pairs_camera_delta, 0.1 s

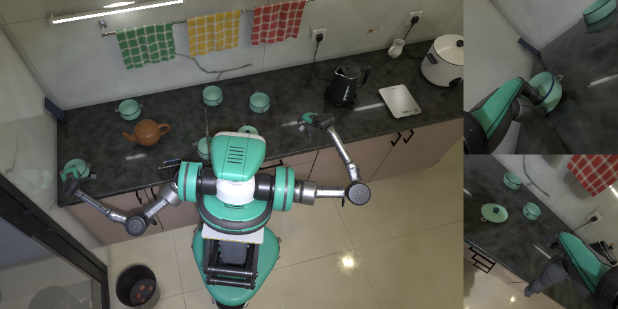R 355 -120 1794, 0 52 86, -32 -81 49, 96, tips 15 -12 123, 21 106 124, 4 106 125, -13 107 122, -28 104 102. L -761 119 1836, -10 34 94, 47 84 -25, 0, tips 15 -39 124, 24 -49 125, 5 -50 125, -10 -40 60, -21 -39 55. Base. Camera 2518, -1 -52 -85

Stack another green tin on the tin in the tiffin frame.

R: position x=+0 y=+0 z=+0 | L: position x=+3 y=-13 z=-21 rotation rx=+0.2 ry=-0.4 rz=+0.2 thumb thumb_x=+5 thumb_y=-31 thumb_z=-16 index index_x=-5 index_y=+16 index_z=-8 middle middle_x=-1 middle_y=+14 middle_z=-9 ring ring_x=+0 ring_y=-1 ring_z=-3 little little_x=+0 little_y=-1 little_z=-2 | base forward=+0 left=+0 turn_left=+0.0
